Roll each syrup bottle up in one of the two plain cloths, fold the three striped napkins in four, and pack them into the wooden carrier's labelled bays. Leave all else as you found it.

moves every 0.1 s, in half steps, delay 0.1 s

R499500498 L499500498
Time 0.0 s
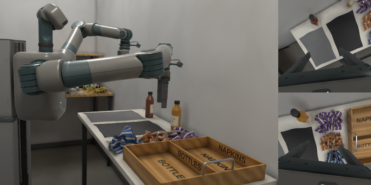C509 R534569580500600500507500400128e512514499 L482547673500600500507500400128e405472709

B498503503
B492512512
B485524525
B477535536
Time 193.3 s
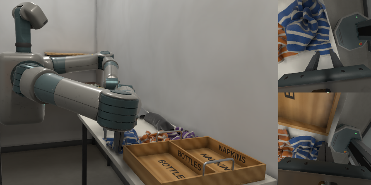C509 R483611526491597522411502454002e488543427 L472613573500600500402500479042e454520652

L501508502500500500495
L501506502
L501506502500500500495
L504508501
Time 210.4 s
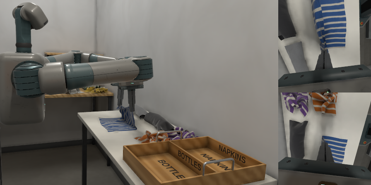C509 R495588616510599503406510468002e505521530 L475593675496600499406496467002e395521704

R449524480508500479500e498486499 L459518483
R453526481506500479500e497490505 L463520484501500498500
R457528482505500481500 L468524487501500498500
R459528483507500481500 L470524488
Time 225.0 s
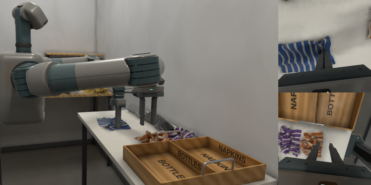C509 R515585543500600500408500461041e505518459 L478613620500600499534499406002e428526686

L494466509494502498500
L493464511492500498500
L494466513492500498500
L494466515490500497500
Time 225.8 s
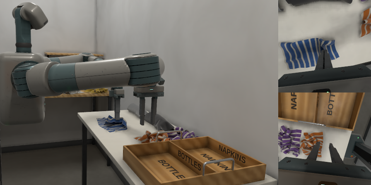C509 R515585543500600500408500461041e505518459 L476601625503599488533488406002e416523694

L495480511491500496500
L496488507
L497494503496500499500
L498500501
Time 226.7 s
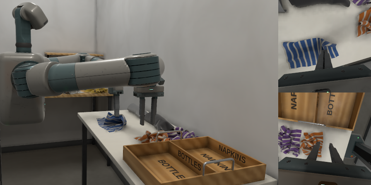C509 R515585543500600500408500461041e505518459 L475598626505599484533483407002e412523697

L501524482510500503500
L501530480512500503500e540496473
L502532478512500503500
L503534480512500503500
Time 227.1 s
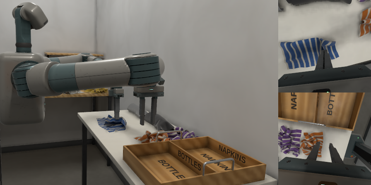C509 R515585543500600500408500461041e505517459 L476602624503599489533489406002e417523694

L503534482512500503500
L500534484510500503500
L500534485510500503500
L499532487508500502500
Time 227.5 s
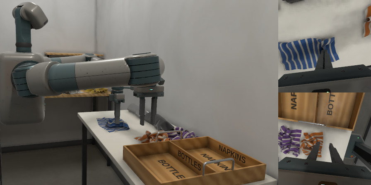C509 R515585543500600500408500461041e505517459 L476608621501600496533496406002e423524689

L500528492508500502500
L500524494
L497516495504500501500
hold
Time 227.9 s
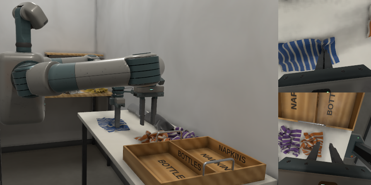C509 R515585543500600500408500461041e505517459 L476613619500600500533500406002e428526686

hold
hold
L501502496501500498512
L503502490501500498522
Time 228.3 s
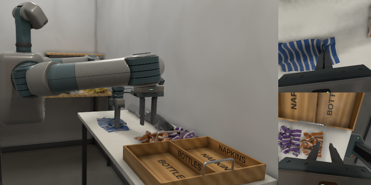C509 R515585543500600500408500461041e505517459 L476613619500600500533500406003e428526686

L504502486
L504500485498500499510
L504500485
L504502486500500500510
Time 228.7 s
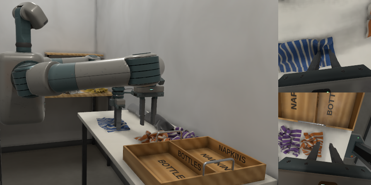C509 R515585543500600500408500461041e505517459 L477613616500600500533500406034e430527684

L504502486
L504502486
hold
hold
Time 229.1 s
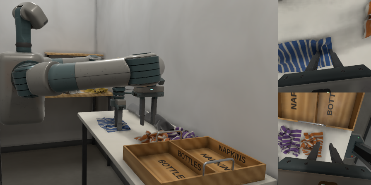C509 R515585543500600500408500461041e505517459 L478613614500600500533500406044e432527683

hold
L498500499
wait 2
L498486501500498500508
L499472504498498499520
L497464510
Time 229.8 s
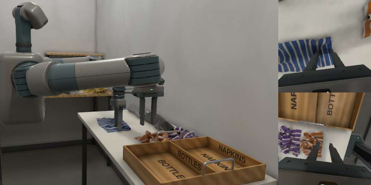C509 R515585543500600500408500461041e505517459 L478611614500600500534500406064e431526683

L491464518500500500516e482474514
L483468541e466472526
L475474564500500500512
L469484577
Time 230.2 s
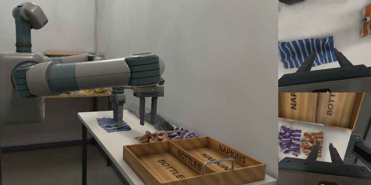C509 R515585543500600500408500461041e505518459 L476606620500600500534500406092e426522687

L467492578500500500506
L468502572
L472508565502502501506
L477514556
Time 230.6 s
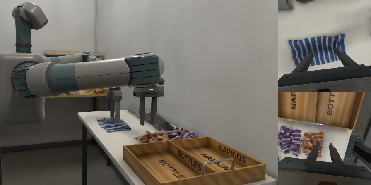C509 R515585543500600500408500461041e505518459 L471605633501600500534500406104e415522695

L482514543
L487510526
L493506511500500500500
L497502503
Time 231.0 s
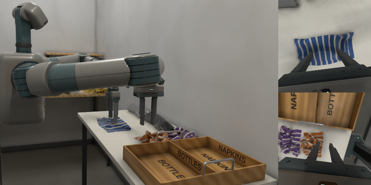C509 R515585543500600500408500461041e505518459 L469607638500600500533500406104e410524698

hold
hold
L498506499
L498512499
L498518501
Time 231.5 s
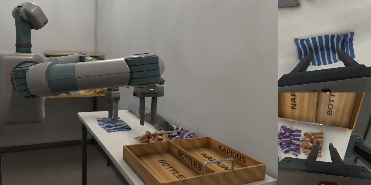C509 R515585543500600500408500461041e505518459 L469607639500600500533500406104e410524698

L499522502
L499524502
L498524501e505506497
L498520501500502500500
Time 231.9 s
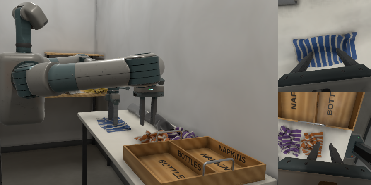C509 R515585543500600500408500461041e505518459 L469611639500600500533500406104e410526698

L499514502
L498510499
L498506499
hold
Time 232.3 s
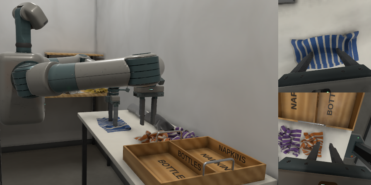C509 R515585543500600500408500461041e505518459 L469613639500600500532500405104e411526698

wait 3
L498504499
L498506499
L498510499
L498512499
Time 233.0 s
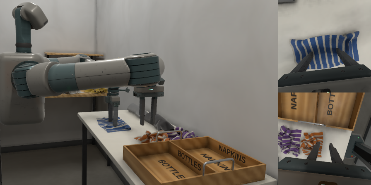C509 R515585543500600500408500461041e505518459 L469613639500600500532500405104e411526698

hold
L498510499
L498508499
L498508499500500500495
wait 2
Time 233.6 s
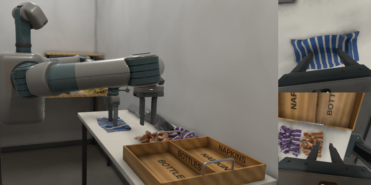C509 R515585543500600500408500461041e505518459 L469613639500600500532500405099e411527698

hold
L498508499500500500495
hold
L498508499500500500494
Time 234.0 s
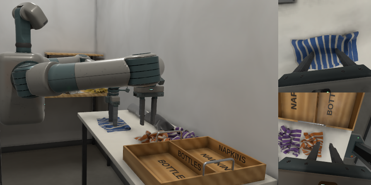C509 R515585543500600500408500461041e505518459 L469613639500600500532500405095e411527698

hold
L498508501500500500495
hold
L498508501500500500495
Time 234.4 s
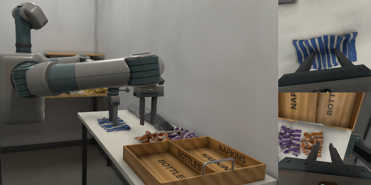C509 R515585543500600500408500461041e505518459 L469613639500600500532500405084e411527698

hold
L498508499499500502495
hold
L498510499500500500495
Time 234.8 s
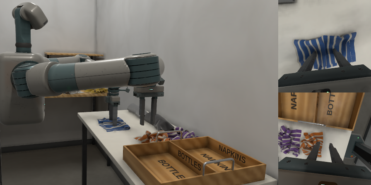C509 R515585543500600500408500461041e505518459 L469613639500600500532500405074e411527698

hold
L496508499500500500495
hold
L496508499500500500495
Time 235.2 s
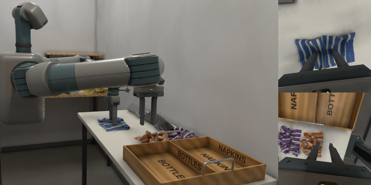C509 R515585543500600500408500461041e505518459 L469613639500600500532500405065e411527698

hold
L498508501500500500495
hold
L498510501499498502495
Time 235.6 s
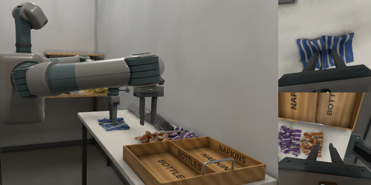C509 R515585543500600500408500461041e505518459 L469613639500600500532500405055e411527698

hold
L498510499500500500500
hold
hold
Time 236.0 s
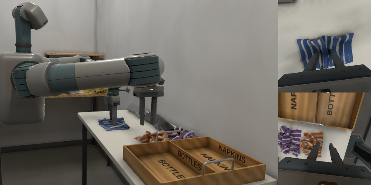C509 R515585543500600500408500461041e505518459 L469613639500600500532500405050e411527698

hold
L496508499500500500494
hold
hold
hold
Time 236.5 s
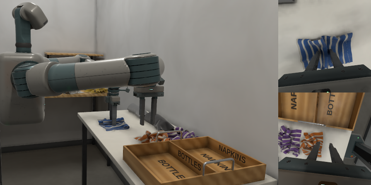C509 R515585543500600500408500461041e505518459 L469613639500600500532500405045e411527698

L498510501500500500495
hold
hold
hold
L498508499499500502494
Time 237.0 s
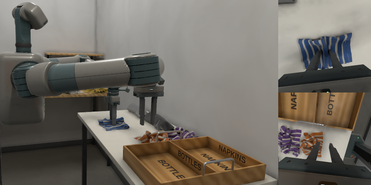C509 R515585543500600500408500461041e505518459 L469613639500600500532500405040e411527698

hold
hold
hold
L496510501500500500495
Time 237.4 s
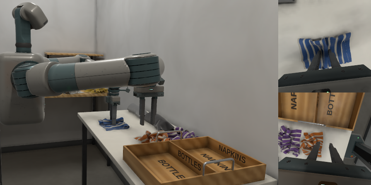C509 R515585543500600500408500461041e505518459 L469613639500600500532500405034e411527698

hold
L496508501
hold
L498508499500498500494
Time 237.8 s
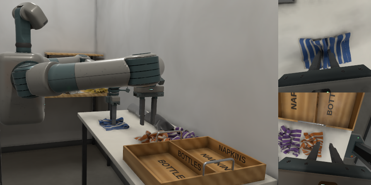C509 R515585543500600500408500461041e505518459 L469613639500600500532500405029e411527698

hold
L498510499
hold
L498508501500500500495
hold
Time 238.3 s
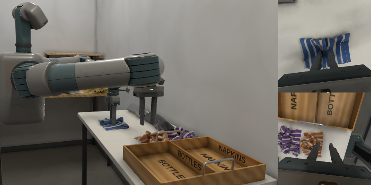C509 R515585543500600500408500461041e505518459 L469613639500600500533500406019e411527698

hold
hold
L496510499500500500494
hold
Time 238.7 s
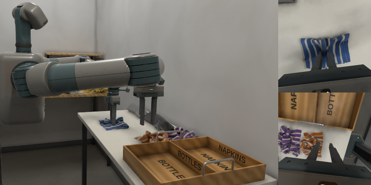C509 R515585543500600500408500461041e505518459 L469613639500600499533499406013e411527698

hold
L496508501
L496508501502500501493
L496510501502500501493
hold
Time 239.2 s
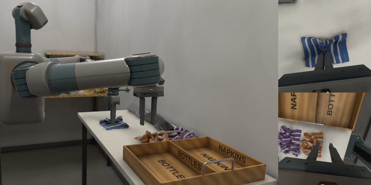C509 R515585543500600500408500461041e505518459 L469613639500600500533500406004e411527698

hold
L498508501
hold
hold
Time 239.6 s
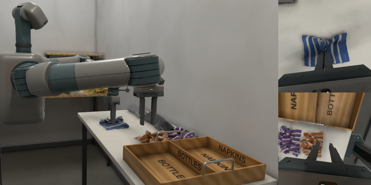C509 R515585543500600500408500461041e505518459 L469613639500600500533500406004e411527698

hold
L498510499
hold
hold
hold
L496508501
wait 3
L498510501
hold
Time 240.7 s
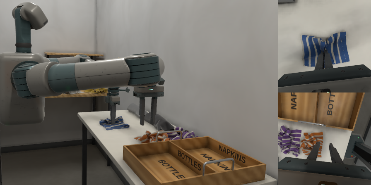C509 R515585543500600500408500461041e505518459 L469613639500600500533500406004e411527698

hold
hold
hold
L498508501
hold
hold
hold
L496510499
hold
hold
hold
L498508501
hold
hold
hold
L498510501
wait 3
L496508501
hold
hold
L498510499
hold
hold
L498508501
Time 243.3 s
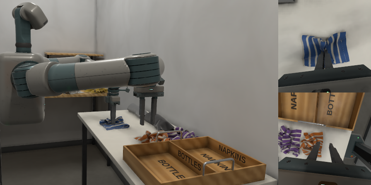C509 R515585543500600500408500461041e505518459 L469613639500600500533500406004e411527698

hold
hold
hold
L496510501
hold
hold
hold
hold
L498508501
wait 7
L498500499
L498494499499500502500
L498488499
R498500499 L498482499
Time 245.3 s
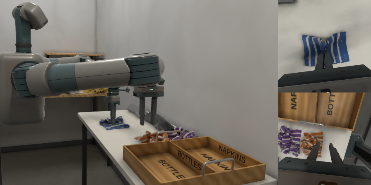C509 R515585543500600500408500461041e505518459 L469613639500600500533500406004e411527698

L498478499
L498474499
L498470499
L498468499
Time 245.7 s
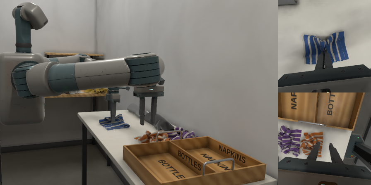C509 R515585543500600500408500461041e505517459 L469609639499600500533500406004e410525698

L498468499
L498470499
L498474499
L498480499
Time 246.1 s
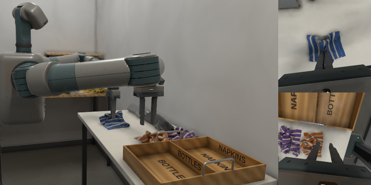C509 R515585543500600500408500461041e505517459 L469603639499600500533500406004e409522698

hold
hold
hold
hold
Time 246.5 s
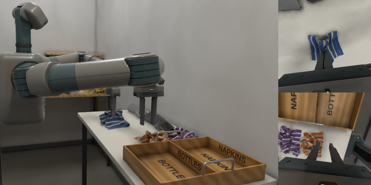C509 R515585543500600500408500461041e505518459 L469601639499600500533500406004e409521698

L498490499
L498480499
L500468500
L500462500
L498456499e497470497
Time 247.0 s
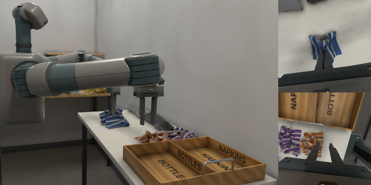C509 R515585543500600500408500461041e505518459 L469597639500600500533500406004e409519698

L499452498501502498500
L499450498
L499456498
L500462500
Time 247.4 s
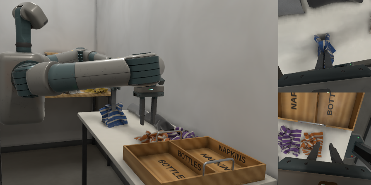C509 R515585543500600500408500461041e505517459 L469589639500600500532500405004e408514698

L498472499
L498484499
hold
hold
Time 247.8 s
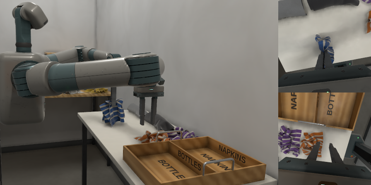C509 R515585543500600500408500461041e505517459 L469585639500600500532500405004e407512698

hold
hold
hold
hold
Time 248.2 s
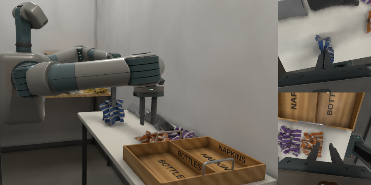C509 R515585543500600500408500461041e505517459 L469585639500600500532500405004e407512698

hold
hold
hold
hold
